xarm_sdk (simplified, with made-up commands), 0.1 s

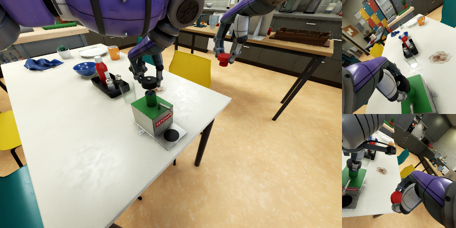R 588 -152 277, 0 0 -100, 94 34 0, 34, tips 15 22 124, 24 71 125, 6 71 125, -10 43 56. L 585 70 201, 0 0 -100, -44 -90 0, 44, tips 15 -16 125, 24 -75 125, 7 -75 125, -10 -43 56. Base. Head 0 43. Camera 213 0 402, 73 0 -68, 0 -100 0
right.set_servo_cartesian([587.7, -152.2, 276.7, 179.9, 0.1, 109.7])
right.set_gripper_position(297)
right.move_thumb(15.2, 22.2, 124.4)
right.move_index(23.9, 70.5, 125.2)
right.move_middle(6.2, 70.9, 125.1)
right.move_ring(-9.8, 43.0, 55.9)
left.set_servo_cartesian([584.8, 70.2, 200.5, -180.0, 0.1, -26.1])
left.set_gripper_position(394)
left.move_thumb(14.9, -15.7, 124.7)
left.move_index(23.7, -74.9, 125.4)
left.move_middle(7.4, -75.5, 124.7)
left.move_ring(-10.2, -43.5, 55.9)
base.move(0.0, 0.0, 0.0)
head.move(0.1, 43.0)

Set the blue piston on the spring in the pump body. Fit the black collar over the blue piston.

right.set_servo_cartesian([588.0, -151.9, 276.2, 179.9, 0.1, 109.7])
right.set_gripper_position(166)
right.move_thumb(15.9, 40.2, 120.3)
right.move_index(22.6, 62.2, 123.4)
right.move_middle(6.6, 61.3, 122.3)
right.move_ring(-9.8, 43.1, 56.0)
left.set_servo_cartesian([584.8, 70.2, 195.5, -180.0, 0.1, -21.6])
left.set_gripper_position(264)
left.move_thumb(16.9, -33.7, 121.7)
left.move_index(22.7, -68.0, 124.4)
left.move_middle(7.1, -65.7, 121.9)
base.move(0.0, 0.1, 0.0)
